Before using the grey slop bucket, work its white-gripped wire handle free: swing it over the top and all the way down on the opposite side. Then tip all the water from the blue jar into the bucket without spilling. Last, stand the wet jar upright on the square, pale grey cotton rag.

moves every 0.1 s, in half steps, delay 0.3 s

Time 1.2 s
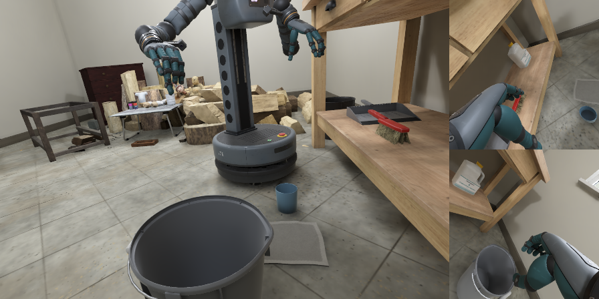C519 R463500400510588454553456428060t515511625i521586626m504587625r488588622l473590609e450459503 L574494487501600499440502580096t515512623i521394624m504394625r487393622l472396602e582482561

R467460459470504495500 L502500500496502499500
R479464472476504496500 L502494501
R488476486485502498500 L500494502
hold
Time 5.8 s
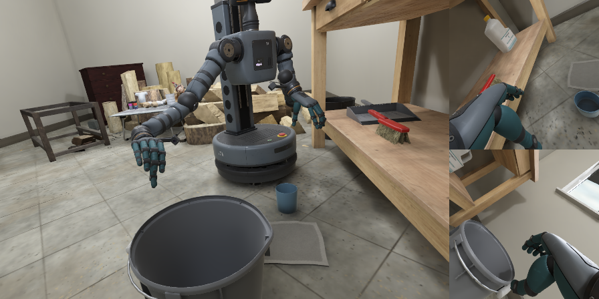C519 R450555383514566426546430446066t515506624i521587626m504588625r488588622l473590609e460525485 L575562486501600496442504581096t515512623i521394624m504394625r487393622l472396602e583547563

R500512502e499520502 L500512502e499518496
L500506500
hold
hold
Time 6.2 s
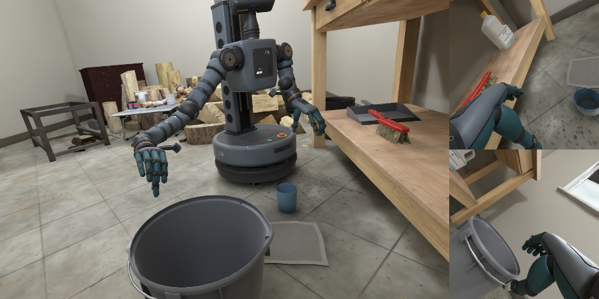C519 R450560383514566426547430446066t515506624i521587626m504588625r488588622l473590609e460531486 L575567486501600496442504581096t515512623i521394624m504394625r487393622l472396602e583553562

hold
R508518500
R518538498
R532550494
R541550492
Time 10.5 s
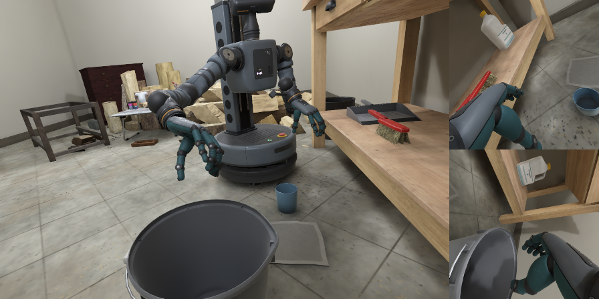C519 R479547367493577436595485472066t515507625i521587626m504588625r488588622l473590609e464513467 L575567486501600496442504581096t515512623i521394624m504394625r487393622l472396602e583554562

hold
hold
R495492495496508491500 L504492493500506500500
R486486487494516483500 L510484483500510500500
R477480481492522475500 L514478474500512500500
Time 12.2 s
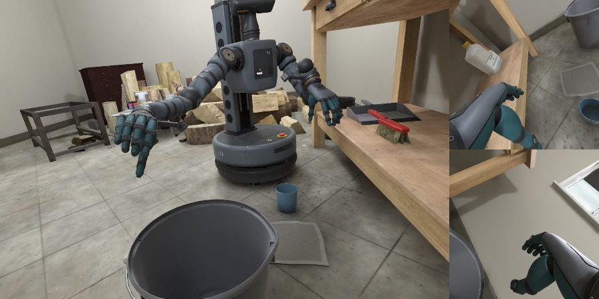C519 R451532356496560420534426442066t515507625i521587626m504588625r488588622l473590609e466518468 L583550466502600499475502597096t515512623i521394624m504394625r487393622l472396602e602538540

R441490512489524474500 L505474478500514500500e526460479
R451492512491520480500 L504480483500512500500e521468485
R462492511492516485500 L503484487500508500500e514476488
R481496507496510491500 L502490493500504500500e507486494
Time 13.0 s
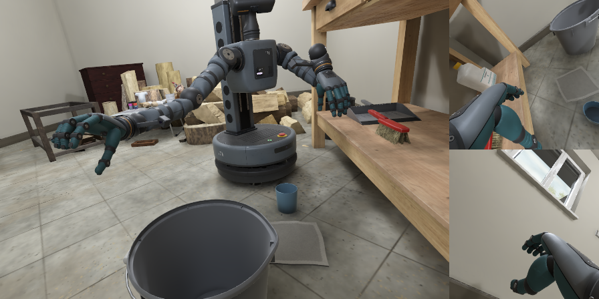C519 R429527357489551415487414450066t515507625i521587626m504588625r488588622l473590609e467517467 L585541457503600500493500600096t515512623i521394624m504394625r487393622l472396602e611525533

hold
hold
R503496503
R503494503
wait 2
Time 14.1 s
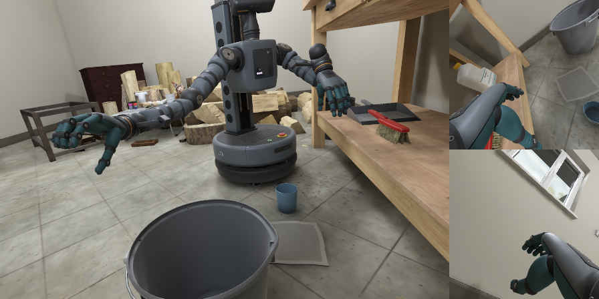C519 R429527358489551415487414450066t515507625i521587626m504588625r488588622l473590609e467518468 L585541457503600500493500600096t515512623i521394624m504394625r487393622l472396602e611525533

R500542502e503536495 L500546500e498544500
R500546502e503536495 L500548502e499546502
R502544501e503538497 L500546502e499544502
R501540504e501540498 L498542500e500542500
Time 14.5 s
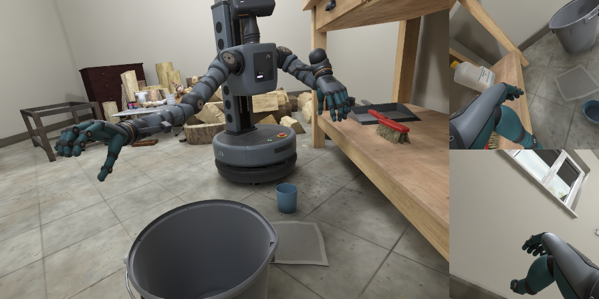C519 R429534358489551415487414450066t515507625i521587626m504588625r488588622l473590609e467525468 L585548457503600500493500600096t515512623i521394624m504394625r487393622l472396602e611533533

R501538504e500540500 L498540500e500540500
R500536502e500538498 L500538502e500540500
R500536502e500540498 L500538502e500542500
R501536504e500542500 L500538500e500542498
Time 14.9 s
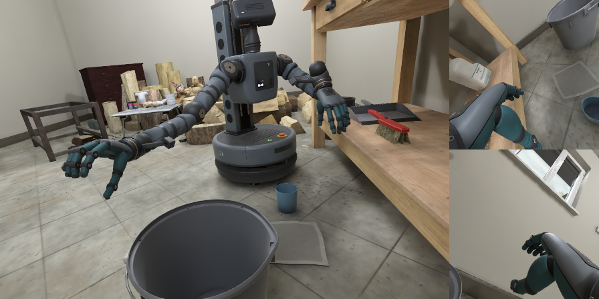C519 R429543358489551415487414450066t515507625i521587626m504588625r488588622l473590609e467532467 L585557457503600500493500600096t515512623i521394624m504394625r487393622l472396602e611540533

R501538504e502540500 L500540500e498540500
R500536502e501536498 L500538502e500538500
R500536502e500538498 L500538502e500540500
R500536502e500540500 L500538500e500540498
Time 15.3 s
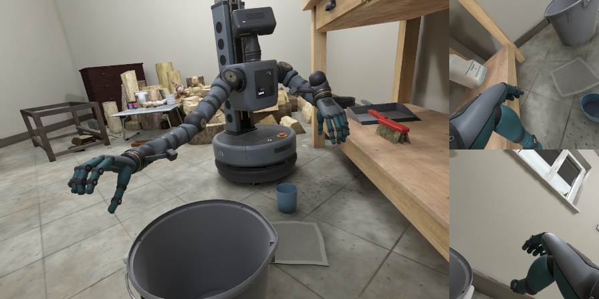C519 R429553358489551415487414450066t515507625i521587626m504588625r488588622l473590609e467543467 L585567457503600500493500600096t515512623i521394624m504394625r487393622l472396602e611551533

R500534502e500542500 L500536500e500540498
R500524502e497546505 L500526500e501536494
R501512504e497530503 L500512500
Re500508500
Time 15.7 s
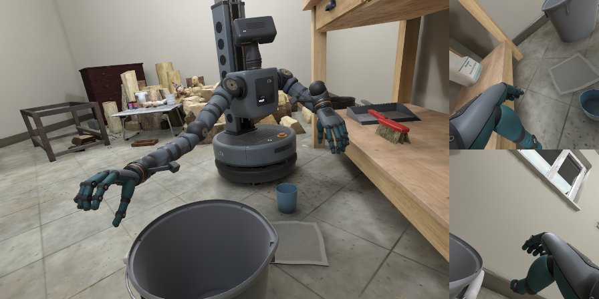C519 R429561358489551415487414450066t515507625i521587626m504588625r488588622l473590609e467549467 L585575457503600500493500600096t515512623i521394624m504394625r487393622l472396602e611558533

L500500502
R502500501
hold
hold
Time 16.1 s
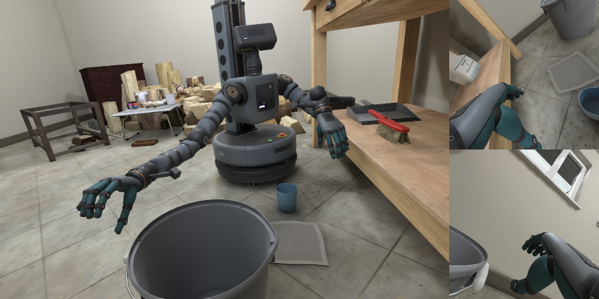C519 R429564358489551415487414450066t515507625i521587626m504588625r488588622l473590609e467555468 L585578457503600500493500600096t515512623i521394624m504394625r487393622l472396602e611563532

R506514501
R516532500
R534544496
R544544493
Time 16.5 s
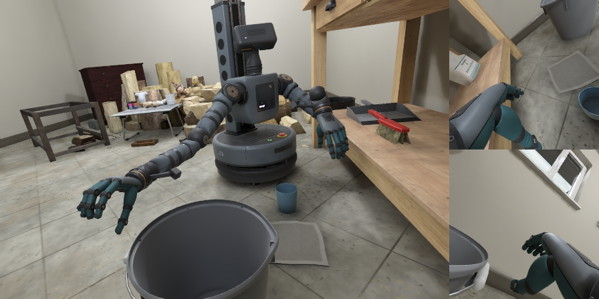C519 R429565358489551415487414450066t515507625i521587626m504588625r488588622l473590609e467555468 L585579457503600500493500600096t515512623i521394624m504394625r487393622l472396602e611563533

R548532492
R544518495
R534506498
R526502498
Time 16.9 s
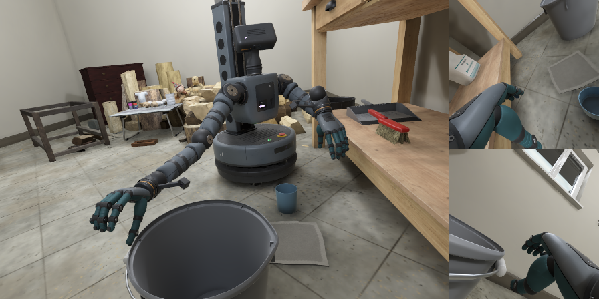C519 R436574356489551415487414450066t515507625i521587626m504588625r488588622l473590609e473558466 L585579457503600500493500600096t515512623i521394624m504394625r487393622l472396602e611563533

R515498501
hold
hold
hold
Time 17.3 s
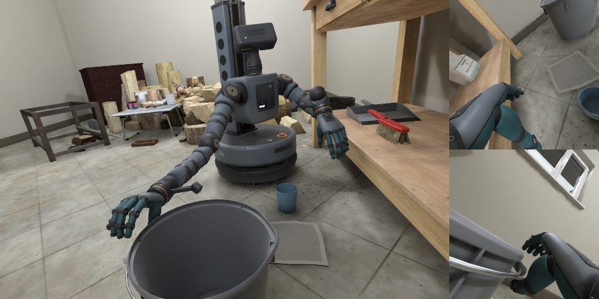C519 R443576355489551415487414450066t515507625i521587626m504588625r488588622l473590609e477562466 L585579457503600500493500600096t515512623i521394624m504394625r487393622l472396602e611563533

hold
hold
R500498500
hold
hold
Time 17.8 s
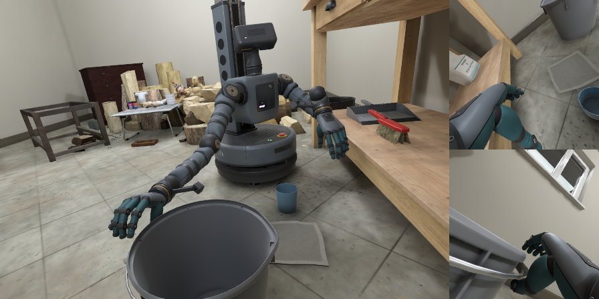C519 R443576355489551415487414450066t515507625i521587626m504588625r488588622l473590609e477562467 L585579457503600500493500600096t515512623i521394624m504394625r487393622l472396602e611563533

R499496502
hold
hold
R499488502
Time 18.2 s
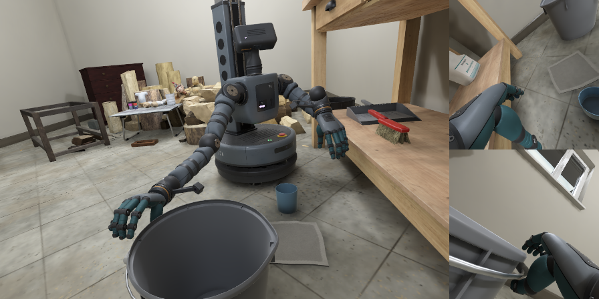C519 R443576355489551415487414450066t515506625i521587626m504588625r488588622l473590609e477561466 L585579457503600500493500600096t515512623i521394624m504394625r487393622l472396602e611563533

R495474503
R491458504
R493446504500500502500
R499432502499498504500
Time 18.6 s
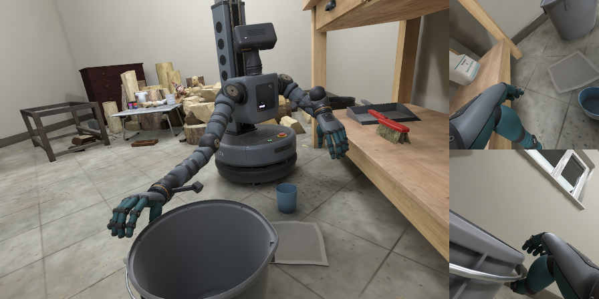C519 R443575355489551415487414450066t515506625i521587626m504588625r488588622l473590609e477562466 L585579457503600500493500600096t515512623i521394624m504394625r487393622l472396602e611563533

R511426502498496509500e446486522
R523436501496492517500
R528452497496490528500t500501499
R530462495497488532500
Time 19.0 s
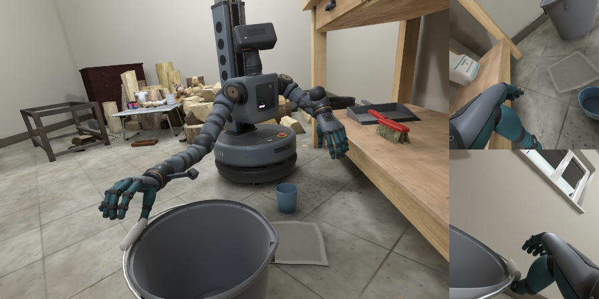C519 R442563355488551415490414450066t515506625i521587626m504588625r488588622l473590609e471562470 L585579457503600500493500600096t515512623i521394624m504394625r487393622l472396602e611563533

R532462494497486532500
R534464496499486531500
R536468495500486533500
R537472493502486533500
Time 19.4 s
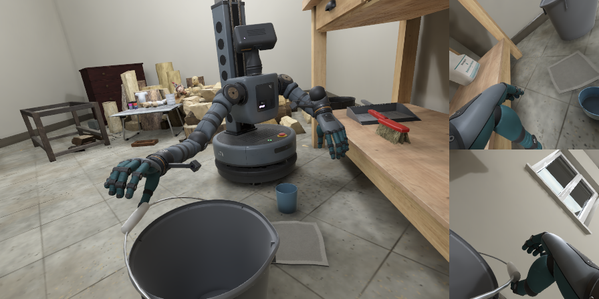C519 R447553354485546413512413452066t515506624i521587626m504588625r488588622l473590609e465559471 L585579457503600500493500600096t515512623i521394624m504394625r487393622l472396602e611563533

R537472493501484531500t501501501
R535474493503484530500
R538478495503486530500
R538482495505486530500
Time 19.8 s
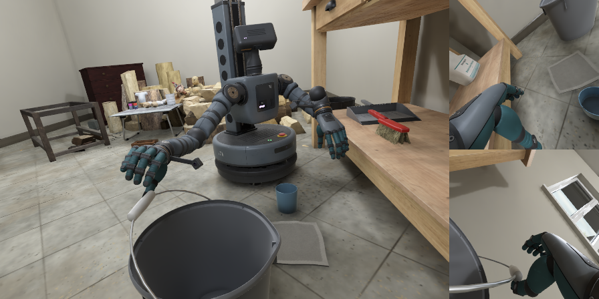C519 R455546352483543411538420454066t515506624i521587626m504588625r488588622l473590609e464555469 L585579457503600500493500600096t515512623i521394624m504394625r487393622l472396602e611563533

R538486495508484531500
R534490496508484531500
R532492496508486531500
R530496497509486529500
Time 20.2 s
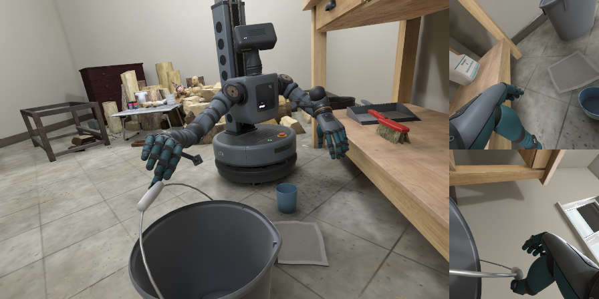C519 R463542350483543411561433457066t515507625i521587626m504588625r488588622l473590609e464550467 L585579457503600500493500600096t515512623i521394624m504394625r487393622l472396602e611563533

R529496499509486529500
R527498500511488530500
R524500498511488530500
R520500499511488526500t500499500
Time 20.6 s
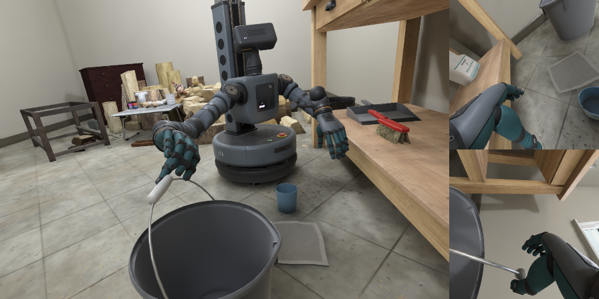C519 R471541349483545412581455461066t515507625i521587626m504588625r488588622l473590609e465543463 L585579457503600500493500600096t515512623i521394624m504394625r487393622l472396602e611563533

R516500500510490522500
R513500501509494518500
R509498502508496515500
R507498502
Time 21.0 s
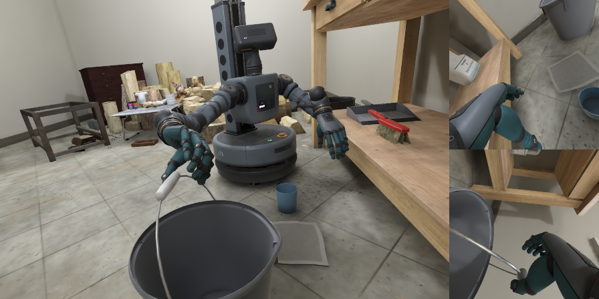C519 R475542349481548414590474465066t515506625i521587626m504588625r488588622l473590609e468538460 L585579457503600500493500600096t515512623i521394624m504394625r487393622l472396602e611563533

hold
hold
Rt500501500
R500498502500498502500
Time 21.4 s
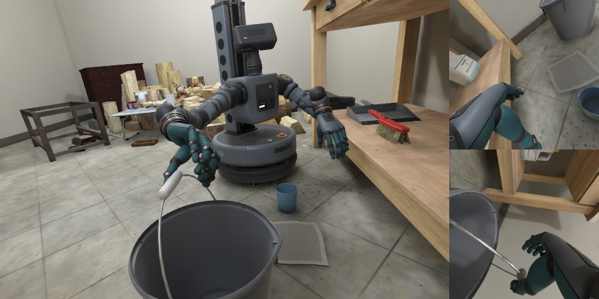C519 R477542349479550416593483467066t515506625i521587626m504588625r488588622l473590609e471535458 L585579457503600500493500600096t515512623i521394624m504394625r487393622l472396602e611563533

R502498501504498507500
R509498502507496513500
R515498501511494518500
R521498501512492524500
R529498501511494530500
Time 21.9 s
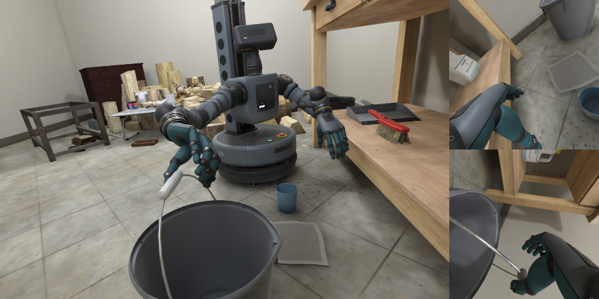C519 R477542349478551416594486467066t515506625i521587626m504588625r488588622l473590609e472534458 L585579457503600500493500600096t515512623i521394624m504394625r487393622l472396602e611563533

R535498502510496533500
R541500508510496533500
R545502516510496531500
R548510519510498531500
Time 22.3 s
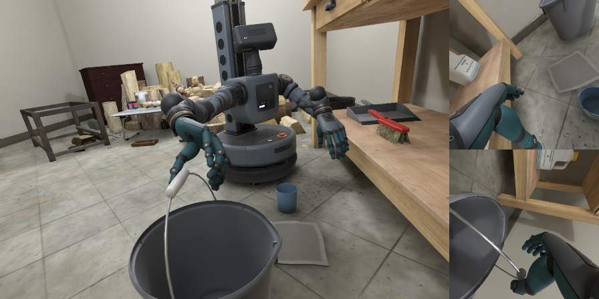C519 R482543348472553420596509472066t515506625i521587626m504588625r488588622l473590609e480526454 L585579457503600500493500600096t515512623i521394624m504394625r487393622l472396602e611563533

R550514519510498533500
R550526519510498533500
R548536521510498531500
R546542522510498531500
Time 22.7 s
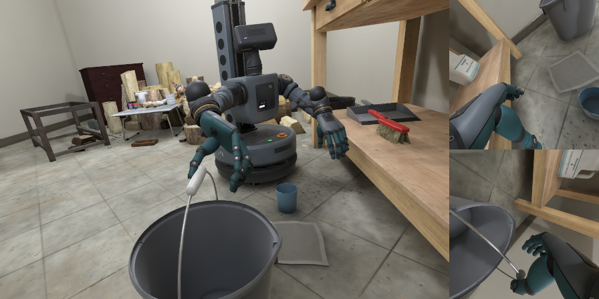C519 R492544351461551423591534476066t515506625i521587626m504588625r488588622l473590609e483528453 L585579457503600500493500600096t515512623i521394624m504394625r487393622l472396602e611563532

R545544524510498533500
R546546528512500532500
R546548530511500530500
R534552521508500523500
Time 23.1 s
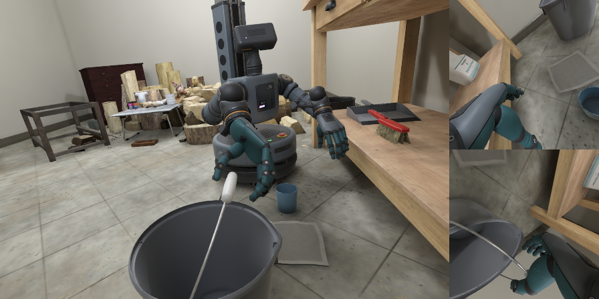C519 R500551355451546426582554480066t515506625i521587626m504588625r488588622l473590609e486531453 L585579457503600500493500600096t515512623i521394624m504394625r487393622l472396602e611563532

R518558508503500514500
R507556502501500506500e510516500
R500548502500500502500
R494534501
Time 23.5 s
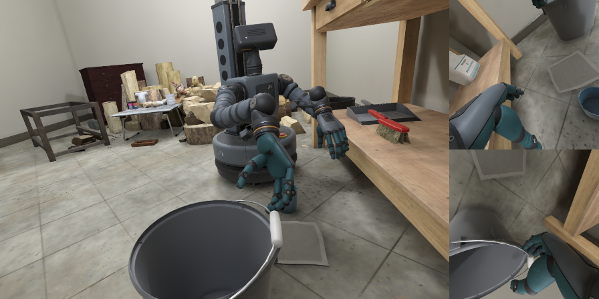C519 R509562360442540429568572485066t515506625i521588626m504588625r488588622l473590609e493535452 L585579457503600500493500600096t515512623i521394624m504394625r487393622l472396602e611563532

R494524501
R497512503
hold
hold
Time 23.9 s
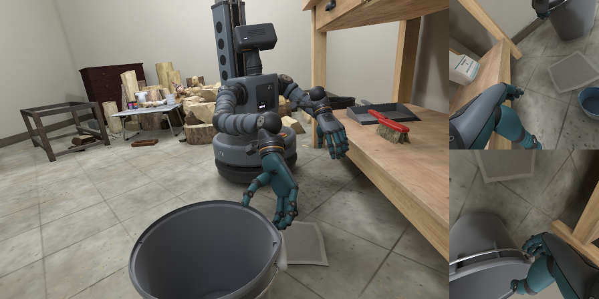C519 R510573361440538429565574485066t515506625i521588626m504588625r488588622l473590609e493539453 L585579457503600500493500600096t515512623i521394624m504394625r487393622l472396602e611563532

hold
R522494497t500493500i500506500m500506500r500506500l500506498
R542490494t500488500i500511500m500511500r500511500l500508497
R550478496502504493500t500484499i500513500m500516500r500516500l499512494
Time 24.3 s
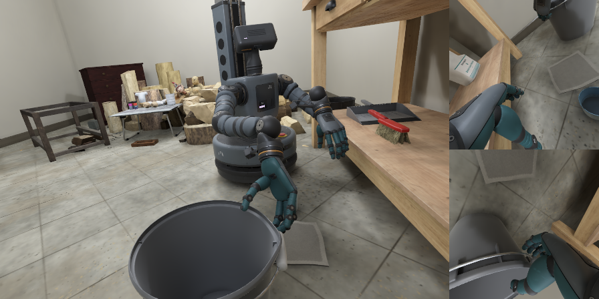C519 R509575361441539429565574485066t515506625i521587626m504588625r488588622l473590609e493539453 L585579457503600500493500600096t515512623i521394624m504394625r487393622l472396602e611563532

R546468501507512486500t500487498i500510499m500513500r500511500l499510495
R536470512513520476500i500507499r500507500
R525480525517526469500i500504499r500504500l499505497
R519490536518528465500
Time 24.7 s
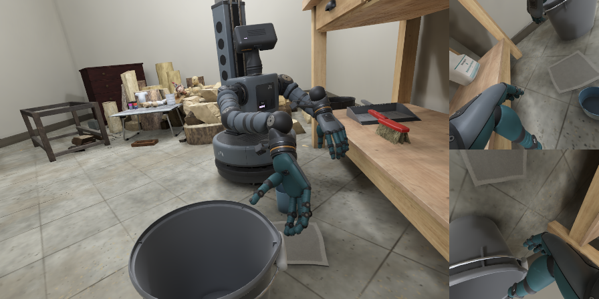C519 R518572360440542432568572485093t515493624i521600626m504601626r487601622l473598606e501537452 L585579457503600500493500600096t515512623i521394624m504394625r487393622l472396602e611563532

R517498543516528465500
R512504551517528467500
R513506554519528467500
R512508559518530465500
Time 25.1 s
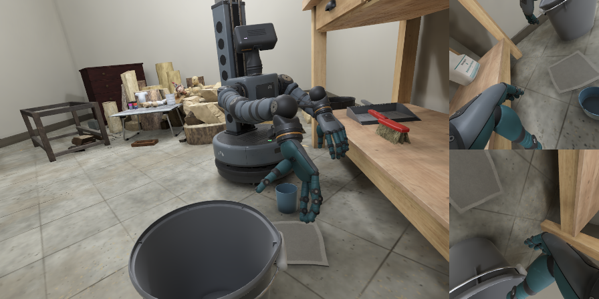C519 R524570367442566453581555478096t515488623i521604625m504606626r487607622l472601604e507530452 L585579457503600500493500600096t515512623i521394624m504394625r487393622l472396602e611563532

R511512561518530465500
R509514564518530465500
R510516566518528465500
R508518568519528467500
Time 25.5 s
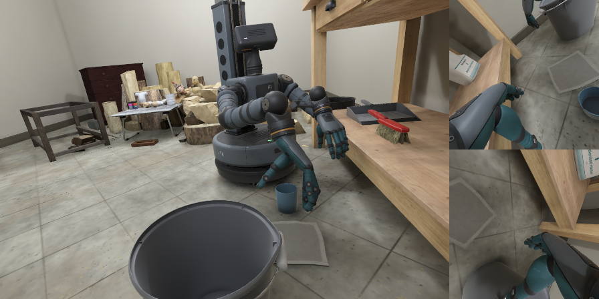C519 R527573380454585474587536465096t515488623i521604625m504606626r487607622l472601604e496538452 L585579457503600500493500600096t515512623i521394624m504394625r487393622l472396602e611563532

R507520570521530466500e438532523
R505520573520530464500e431532531
R504522573518530465500
R504524573518528465500
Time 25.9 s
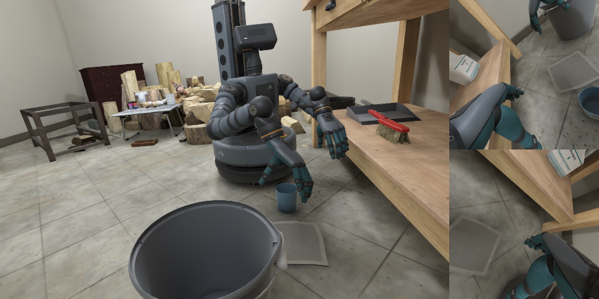C519 R530577394472596492585521452096t515488623i521604625m504606626r487607622l472601604e487545455 L585579457503600500493500600096t515512623i521394624m504394625r487393622l472396602e611563532

R502526576518528465500
R501526572519526469500
R500524566518524471500e432496550
R497526563516524471500e438492550
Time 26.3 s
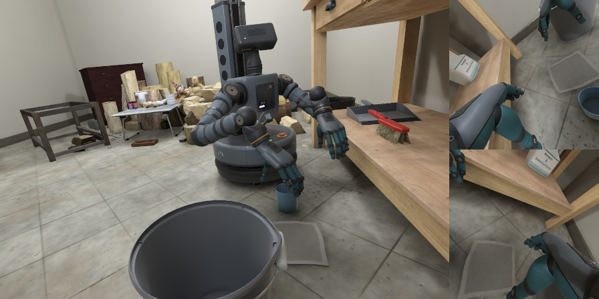C519 R532583413502599511575505434096t515488623i521604625m504606626r487607622l472601604e466553466 L585579457503600500493500600096t515512623i521394624m504394625r487393622l472396602e611563532

R497526563516522473500e454516557
R497528563516522473500e471546567
R493532565518524471500e478564586
R489536571519526467500
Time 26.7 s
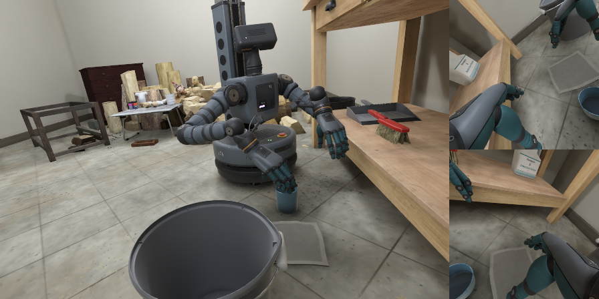C519 R532588427527594520563498422096t515488623i521604625m504606626r487607622l472601604e453554478 L585579457503600500493500600096t515512623i521394624m504394625r487393622l472396602e611563533

R487540573519528467500
R487542571519528467500
R488542561518526471500
R492542549514522474500
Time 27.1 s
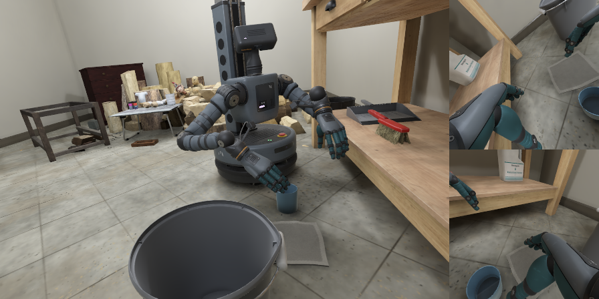C519 R532595442553581523545496411096t515488623i521604625m504606626r487607622l472601604e449567501 L585579457503600500493500600096t515512623i521394624m504394625r487393622l472396602e611563532

R500540535511516479500
R506534523508512484500
R505518511506506492500
R503506503
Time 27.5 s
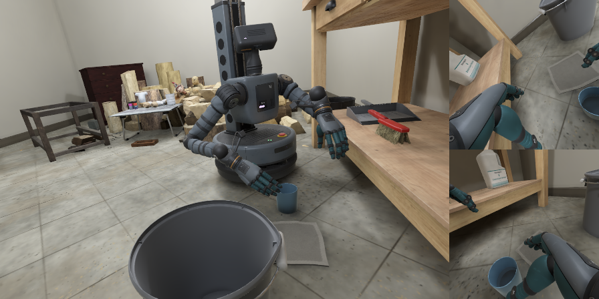C519 R530602453571567521530498404096t515488623i521604625m504606626r487607622l472601604e451573519 L585579457503600500493500600096t515512623i521394624m504394625r487393622l472396602e611563532

R502500500500500500500
hold
hold
R511508503
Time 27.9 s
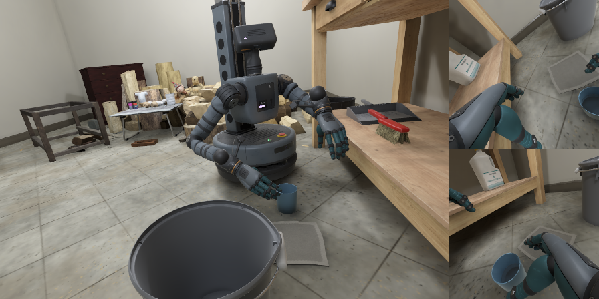C519 R532606455575563520525500403096t515488623i521604625m504606626r487607622l472602604e453575524 L585579457503600500493500600096t515512623i521394624m504394625r487393622l472396602e611563532

R522522507
R531534509
R537538509
R538538511
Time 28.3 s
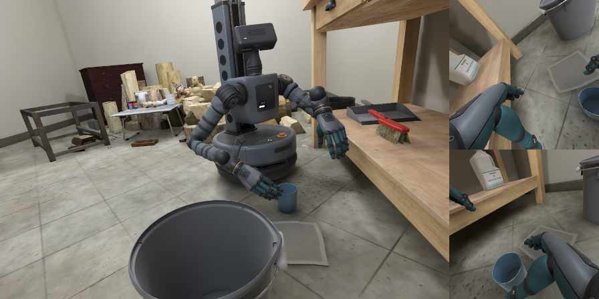C519 R533607455575563520525500403096t515488623i521604625m504606626r487607622l472602604e454575524 L585579457503600500493500600096t515512623i521394624m504394625r487393622l472396602e611563532

R535534510
R529528507
R522522505
R511512503
